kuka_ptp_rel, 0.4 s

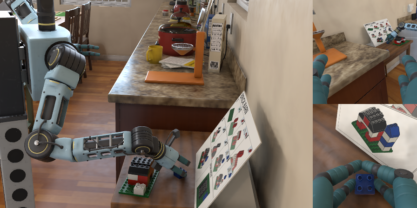R joints -31 22 43 115 69 -62 47, 391 -462 32, 75 17 -64, 22 -98 0, 0, tips 19 -9 126, 19 2 124, -19 21 130, -19 -21 130. L joints 30 128 -80 120 23 79 117, 283 339 242, 42 -91 -7, -89 -40 -21, 112, tips 19 66 131, 19 -66 131, -19 -66 131, -19 66 131. Torso joints 631. Base. Camera -182 -1474 682, 40 85 -35, 91 -41 3

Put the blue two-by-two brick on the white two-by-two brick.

R: PTP_REL {A1 -0.24, A2 1.42, A3 2.14, A4 3.16, A5 0.33, A6 -2.64, A7 3.64}
R: GRIP(22.3)
R: SET_thumb({thumb_x 0.0, thumb_y -10.6, thumb_z 4.6})
R: SET_index({index_x 0.0, index_y 18.2, index_z 7.3})
R: SET_middle({middle_x 0.0, middle_y 20.0, middle_z 10.0})
R: SET_ring({ring_x 0.0, ring_y -19.2, ring_z 10.0})
